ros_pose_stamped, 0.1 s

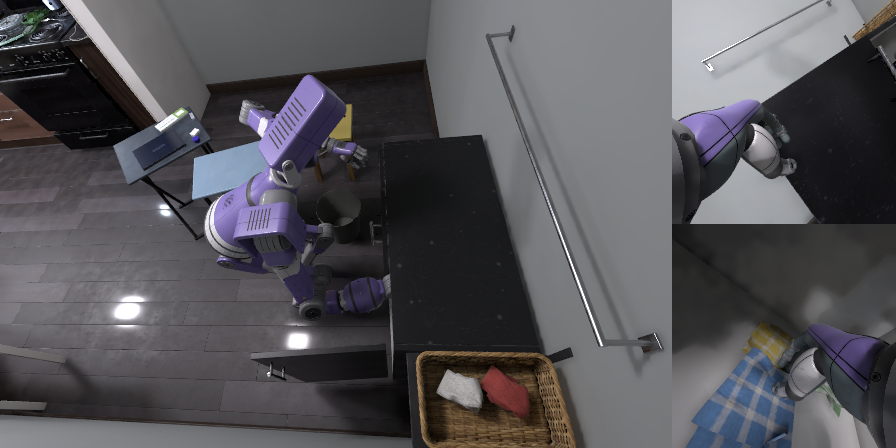R 589 -239 497, 9 0 -100, 100 0 9, 26, tips 15 26 125, 21 67 126, 4 68 125, -12 68 121. L 358 282 709, 57 -22 -79, -74 26 -61, 28, tips 15 -25 124, 21 -68 125, 4 -68 125, -13 -69 122. Base. Camera 439 -645 1750, -15 52 -84, 99 4 -15
right_pose: {position: {x: 0.5888, y: -0.2391, z: 0.4968}, orientation: {x: 0.706, y: 0.707, z: 0.034, w: 0.031}}
right_gripper: {position: 0.0263}
right_thumb: {thumb_x: 0.0148, thumb_y: 0.0263, thumb_z: 0.1248}
right_index: {index_x: 0.0210, index_y: 0.0674, index_z: 0.1255}
right_middle: {middle_x: 0.0044, middle_y: 0.0677, middle_z: 0.1249}
right_ring: {ring_x: -0.0122, ring_y: 0.0677, ring_z: 0.1212}
left_pose: {position: {x: 0.3576, y: 0.2819, z: 0.7089}, orientation: {x: -0.544, y: 0.773, z: -0.271, w: 0.180}}
left_gripper: {position: 0.0277}
left_thumb: {thumb_x: 0.0153, thumb_y: -0.0253, thumb_z: 0.1242}
left_index: {index_x: 0.0214, index_y: -0.0683, index_z: 0.1248}
left_middle: {middle_x: 0.0039, middle_y: -0.0678, middle_z: 0.1248}
left_ring: {ring_x: -0.0128, ring_y: -0.0686, ring_z: 0.1220}
base: {forward: 0.0000, left: 0.0000, turn_left: 0.000}

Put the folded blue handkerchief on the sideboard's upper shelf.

right_pose: {position: {x: 0.5885, y: -0.2395, z: 0.5059}, orientation: {x: 0.705, y: 0.706, z: 0.047, w: 0.046}}
right_gripper: {position: 0.0259}
right_thumb: {thumb_x: 0.0148, thumb_y: 0.0266, thumb_z: 0.1247}
right_index: {index_x: 0.0208, index_y: 0.0669, index_z: 0.1255}
right_middle: {middle_x: 0.0045, middle_y: 0.0682, middle_z: 0.1249}
right_ring: {ring_x: -0.0121, ring_y: 0.0678, ring_z: 0.1211}
left_gripper: {position: 0.0276}
left_thumb: {thumb_x: 0.0154, thumb_y: -0.0251, thumb_z: 0.1243}
left_index: {index_x: 0.0214, index_y: -0.0684, index_z: 0.1248}
left_middle: {middle_x: 0.0039, middle_y: -0.0679, middle_z: 0.1248}
base: {forward: -0.0001, left: 0.0000, turn_left: 0.000}
